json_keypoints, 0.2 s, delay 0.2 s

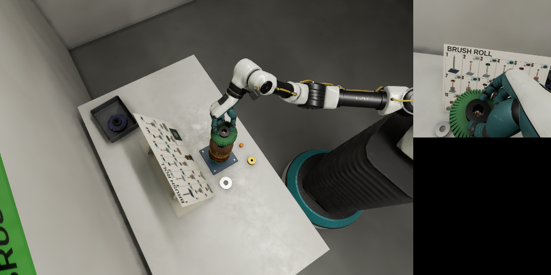R 570 -573 321, 21 46 -87, 91 -42 0, 23, tips 17 20 124, 15 72 125, 6 45 63, -10 43 56, -22 42 51. Base. Camera 870 -367 1145, -26 -26 -93, -74 67 2
{"arm": {"points": [545.2, -628.3, 424.6, 550.5, -564.5, 320.9, 589.6, -582.5, 320.8], "thumb": [16.6, 20.1, 124.4], "index": [15.4, 71.7, 125.5], "middle": [6.5, 44.6, 62.9], "ring": [-10.1, 42.5, 56.1], "little": [-21.9, 42.0, 51.2]}, "base": [0.0, 0.0, 0.000]}

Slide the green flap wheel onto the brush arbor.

{"arm": {"points": [544.8, -629.0, 388.8, 556.9, -568.2, 285.0, 582.6, -580.1, 284.9], "thumb": [18.4, 39.9, 119.5], "index": [17.8, 51.9, 120.5], "middle": [6.5, 44.4, 63.0], "ring": [-10.6, 42.0, 56.6], "little": [-21.5, 41.9, 51.2]}}
